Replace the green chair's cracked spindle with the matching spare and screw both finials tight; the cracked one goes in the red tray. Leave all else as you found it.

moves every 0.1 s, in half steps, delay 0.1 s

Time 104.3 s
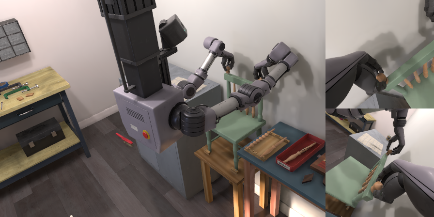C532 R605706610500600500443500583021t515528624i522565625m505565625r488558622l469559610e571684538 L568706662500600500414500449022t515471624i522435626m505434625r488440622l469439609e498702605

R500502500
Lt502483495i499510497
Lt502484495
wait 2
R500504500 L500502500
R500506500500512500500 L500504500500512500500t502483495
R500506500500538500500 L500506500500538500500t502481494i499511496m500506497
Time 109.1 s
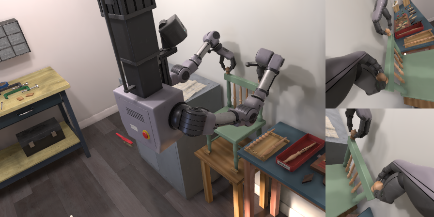C532 R604707610500600501534499594021t514530624i522566625m505566625r488562622l469562610e565709535 L568707662500600500410499543021t515470624i522434625m505434625r488439622l469439609e493683620

R502492501t503517495i499489497m500495499 L500494500t501487496i499508498
Rt503516495i499490497 L500494500t501489497m500505498
Rt502514496m500496499 Lt501490497i499507498
Rt502513497i499491498 Lt501491498
Rt502511497i499492498 Lm500505499
Rt501508498i500495499m500498499 Lt501494499i500505499m500503499
R500498500t500502499i500498499m500499499 L502498501t500498500i500501500m500501500
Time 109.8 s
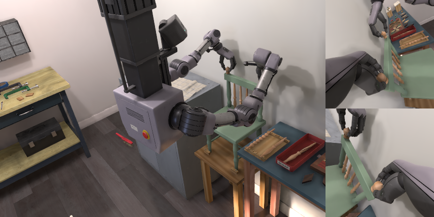C532 R604707610500600500540500592022t515529624i522566626m505567625r488561622l469562610e564710536 L567707662500600500413500549022t514471624i522434625m505433625r488439622l469439609e493675622

R500500500t500500499i500500499m500501500 L502500501t500500499i500499500m500499500
Rt500499500i500501500r500501500l500501500 Lr500499500l500499500
R500502500499496502500m500501500r500502500l500502500 L500502500500496500500t500500499i500499500m500499500r500498500l500498500
R500502500499486502500t500499500i500501500m500501500r500502500 L500502500500486500500t500501500i500499500m500499500r500498500
R500502500500472500500t500497500i500503500m500504500r500504500l499504500 L500502500502472501500t500503501i500497500m500496500r500496500l499496500
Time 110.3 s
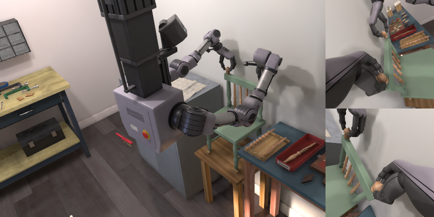C532 R604707610500600500539500592026t514527624i522568626m505568625r488562622l469563610e564710536 L568707662500600500412500548026t514473623i522432626m505432626r488438622l469438609e493676621

R501502498500446500500t500496500r500504500 L501502498500446500500t500504501i500496500
R501502498500424500500t500497500m500502500l499503500 L501500496500426500500t500502500i500498500m500498500
R503500497500418500500r500505500l499504500 L500500497500418500500t500502500r500496500l499496500
R504500498500420500500m500499500l499505500 L503500500500418500500i500501500m500501500r500495500l499494500
R504500493500446500500 L513502500500446500500
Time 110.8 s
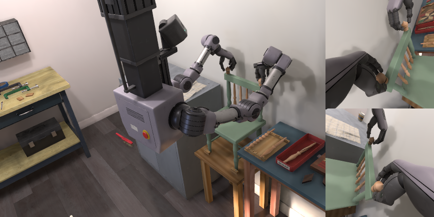C532 R605707610500600500485500599033t514523624i523571626m505571625r487567622l468568610e569701535 L568707662500600500400500496032t514476624i523429626m505428626r488434622l468433609e495698614

R503502484500478500500i500499500 L523502504500480500500t501500500
R513504488 L515502516r500499500
R525504498 L500500524502500501500
R518504519m500496499 L478502513t500493500
R497502537i499493499 L460502494t500493500
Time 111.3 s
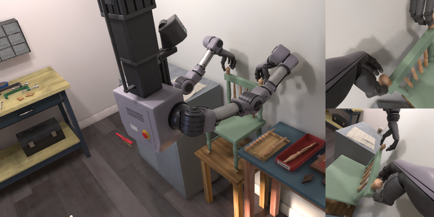C532 R607707609499600500461499592036t514523624i523576626m505572626r487570622l467572610e571691536 L570707665500600500404500471037t515481625i523430626m505429626r487429622l467428609e496697611

R471502528i499494499m500499500 L468502473t500498500
R454502505i500499499 L493500457
R449502477t503503500i500501500m500501500 L509504444i499508499
R449504461t504508500 L512504444t500501500i499508499m500507498
R471504457t503507500 L519506463i500502500m500509498
